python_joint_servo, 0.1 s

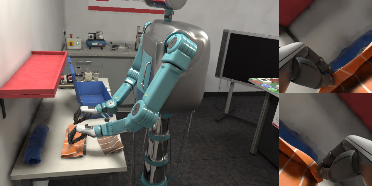R joints 11 18 -57 73 -75 -48 113, 467 -129 67, 64 -1 -76, 76 -2 64, 0, tips 14 40 125, 21 48 125, 5 47 125. L joints 31 17 -90 66 -58 -58 122, 482 72 66, 64 -7 -77, -76 8 -64, 0, tips 16 -39 125, 24 -51 126, 3 -50 126. Torso joints 539. Base. Camera 405 1156 768, -21 -90 -37, -98 20 6
right.servo_j([0.194, 0.313, -0.996, 1.268, -1.312, -0.836, 1.970])
right.gripper.move(0.000)
right.move_thumb(0.014, 0.040, 0.125)
right.move_index(0.021, 0.048, 0.125)
right.move_middle(0.005, 0.047, 0.125)
left.servo_j([0.546, 0.300, -1.565, 1.160, -1.011, -1.009, 2.135])
left.gripper.move(0.000)
left.move_thumb(0.016, -0.039, 0.125)
left.move_index(0.024, -0.051, 0.126)
left.move_middle(0.003, -0.050, 0.126)
torso.move(0.539)
base.move(0.000, 0.000, 0.000)

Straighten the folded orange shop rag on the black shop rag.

right.servo_j([0.198, 0.322, -1.029, 1.269, -1.304, -0.862, 1.984])
right.move_thumb(0.017, 0.058, 0.118)
right.move_index(0.019, 0.037, 0.120)
right.move_middle(0.005, 0.041, 0.123)
left.servo_j([0.536, 0.305, -1.569, 1.167, -1.019, -1.018, 2.139])
left.move_thumb(0.017, -0.059, 0.118)
left.move_index(0.020, -0.038, 0.120)
left.move_middle(0.005, -0.044, 0.122)
